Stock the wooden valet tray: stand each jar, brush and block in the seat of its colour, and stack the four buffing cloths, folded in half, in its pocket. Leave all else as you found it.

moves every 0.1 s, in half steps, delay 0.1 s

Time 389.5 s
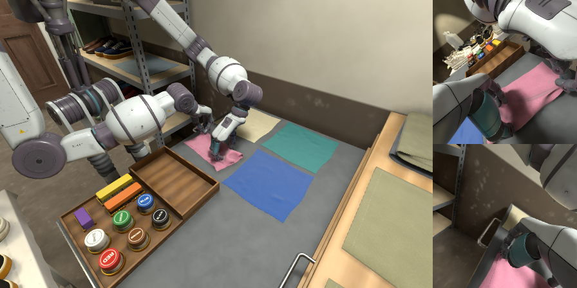C540 R479642450500600501567500574000t523566648i530581653m506565652e370600365 L502644417508599507576490564050t521478653i530409654m506407654e474576526

L481504487i500492501
L481504487500502500500
L478504486i500493500m500498500
L480504485
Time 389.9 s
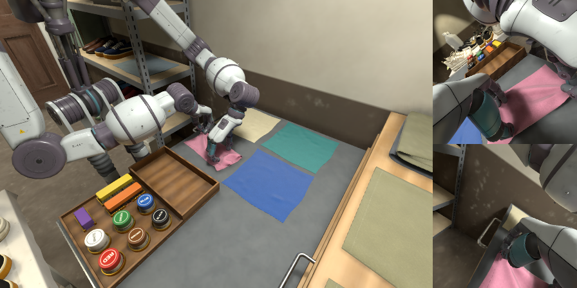C540 R479642450500600501567500574000t523566648i530581653m506565652e370600365 L499644414508599507577490563052t521478653i529407655m506406655e473577525

L480504485i501494501
L481504487
L481504487500502500500
L480504485
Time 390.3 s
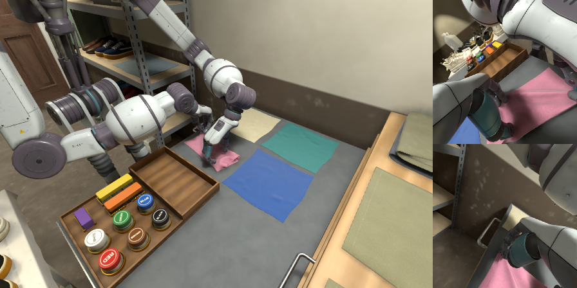C540 R479642450500600500567500574000t523566648i530581653m506565652e370600365 L495644412508599507577490563052t521478653i530407655m506405655e473578523

L480504485
L481504487i500493500
L485504489500502497500
L489504491i500493500
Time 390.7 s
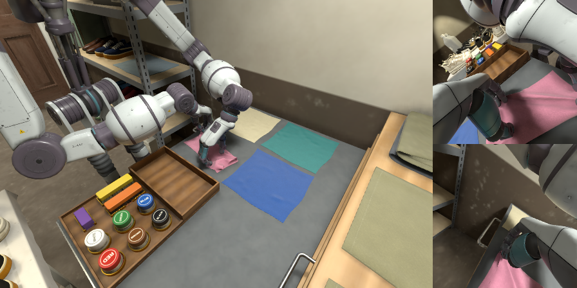C540 R479642450500600500567500574000t523566648i530581653m506565652e370600365 L491644409507600507577490562053t521478653i530405655m506405655e472579522

hold
Li499494500
Rm500498500
Li499495500
L500500500500500500500
Rt501506498 L500498500t500497500i500502500m500504500
L500496497i500504500
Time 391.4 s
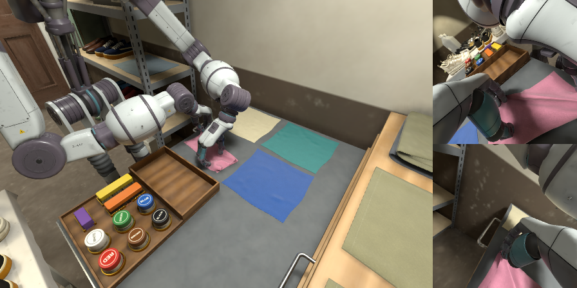C540 R479642450500600500567500574000t523566648i530581653m506564652e370600365 L490644409508599506578490562054t521478653i529404654m506405655e472579521

Rt501507497 L500488497500498500500t500497500
Ri500495499m501498499 L502476499t500501500i501500500m500501500
L512470504500500500500t501493499i500504499m500502499
Rt498489505i500503502m500501502 L517476503500502500500t500499500i500502500m500501500
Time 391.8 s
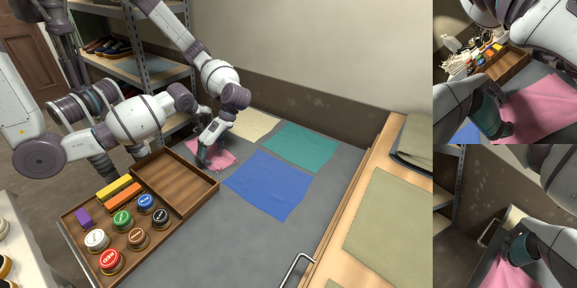C540 R479642450500600501567500574000t523567648i530580653m506564652e370600365 L491642408508599506578490562047t521476653i530407654m506409654e472579522

Rt498485505i499501502m499500502 L512490504t500497500i500503500m500502500
Ri499499501 Lt500502501i500499501m500499501
Ri500496500 Li500500501m500499500
Rt499498501i500495500m500499501
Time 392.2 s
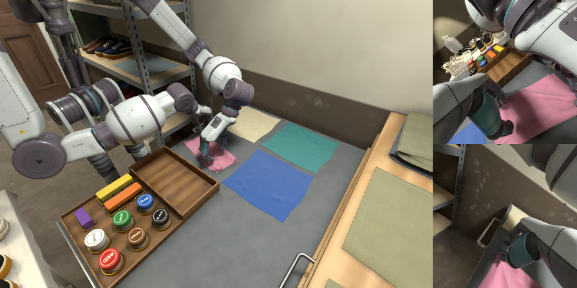C540 R479642450500600501567500574000t522555652i530581655m506564654e370600365 L493639409508599506578490561043t522473653i530409654m506410654e474578522

Rt499498501i500490500m500505500 Lt500501500i500501500
Rt500491500i500495500m500509500 L500500500
Rt500487500i500501500m500512500
Rt500486500i500508500m500512501
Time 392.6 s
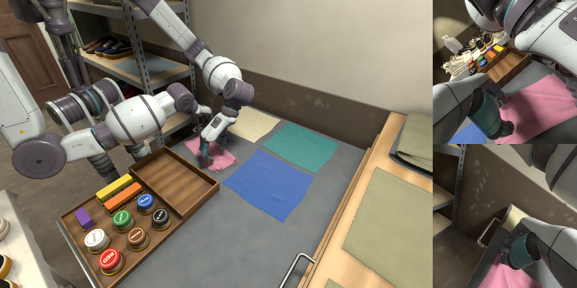C540 R479642450500600501567500574000t521550654i530572655m505568654e370600365 L493639409508599506578490561045t522475653i530410655m506409654e474578522

Rt500487500i500510500m500512500
Rt500488500i500511500m500511500
Rt500488500i500511500m500511500
hold
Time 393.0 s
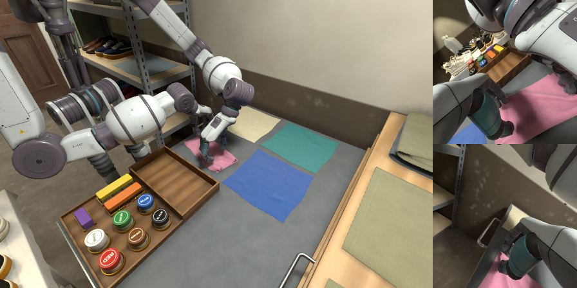C540 R479642450500600501567500574029t521534653i530583655m505583654e370600365 L493639409508599506578490561045t522475653i530410655m506409654e474578522

hold
hold
hold
hold
hold
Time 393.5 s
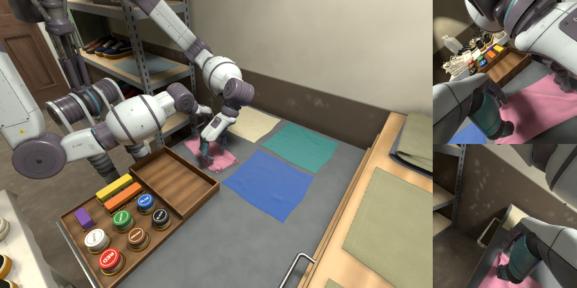C540 R479642450500600501567500574045t521526653i530590655m505590655e370600365 L493639409508599506578490561045t522475653i530410655m506409654e474578522

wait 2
R500498500 L503498500
R500494500 L504498502
R500488500 L510494503
R500484500500502500500 L515490504500502500500
R500478500 L522484504
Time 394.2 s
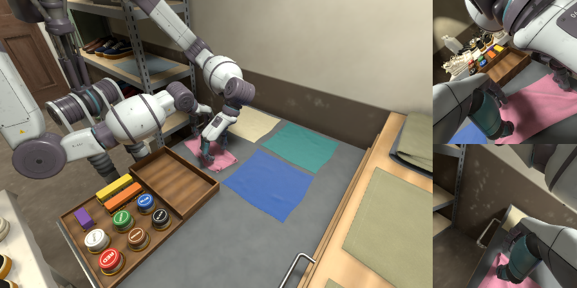C540 R479640450500600501567500574045t521526653i530590655m505590655e370600365 L494638409508599506578490561045t522475653i530410655m506409654e474577522

R502472499500502500500 L526484506500504500500
R500470493500506500500 L529484507
R496472488498508501500 L530484508500502500500
R491480480498510501500 L532486507500502500500
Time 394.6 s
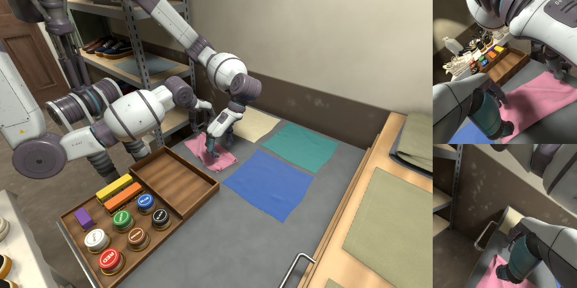C540 R479635449500600501570500572045t521525653i530591655m505590655e371600365 L499635411508599506579490560045t522475653i530410655m506409654e477575522

R490486475500512500500 L532490507498502501500
R490492475500512500500 L531494505500502503500
R491492480500510500500 L523494506
R494494485500508500500 L517494503500502500500
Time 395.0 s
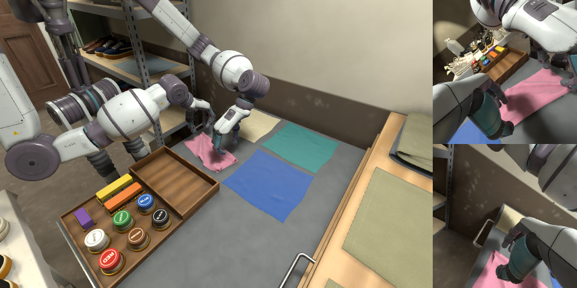C540 R477632444500600500575500566045t521525653i530591655m505590655e367600364 L505633412507600505581491559045t522475653i530410655m506409654e479573521

R496498491 L512498504
R498500497500502500500
L503500500
hold
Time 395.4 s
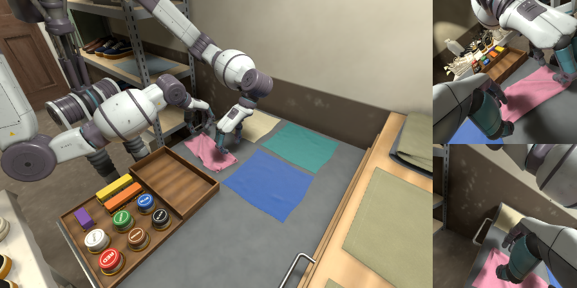C540 R476631442500600501577500564045t521525653i530591655m505590655e365600363 L507632412507600505581491558045t522475653i530410655m506409654e480572521

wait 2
R504502502 L500502500
R505504504500500497500 L502504499
R508506504502502496500 L503506500
R507508503502502496500 L501506502
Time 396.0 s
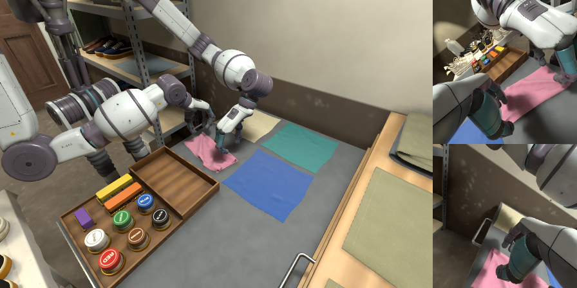C540 R477632443501600501577499564045t521525653i530591655m505590655e365600363 L508633412508600505581491558045t522475653i530410655m506409654e480573521

R510508503502500496500 L501508502500498500500
R508508504502500496500 L501508502
R508506504505500497500 L503508500
R508506504505502497500 L502508499
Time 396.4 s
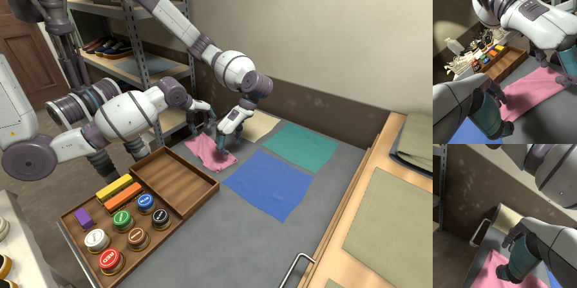C540 R479633444503600502577496564045t521525653i530591655m505590655e364601364 L508634413507600505580491559045t522475653i530410655m506409654e480573521

R510506503502502496500 L500508500502500499500
R508508504502500496500 L500508500
R508506504502500496500 L501506502502498499500
R508508504502500496500 L501508502
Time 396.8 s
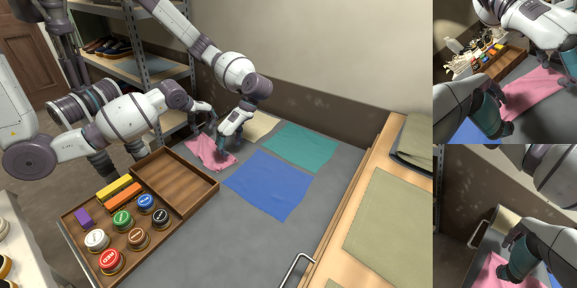C540 R480634445506600505577493563045t521525653i530591655m505590655e364601365 L508636413508600506580490559045t522475653i530410655m506409654e480573520

R509506506504502495500 L501508502
R510508503 L500510500
R510508503502500496500 L502510499
R510506503504500495500 L503510500500498500500
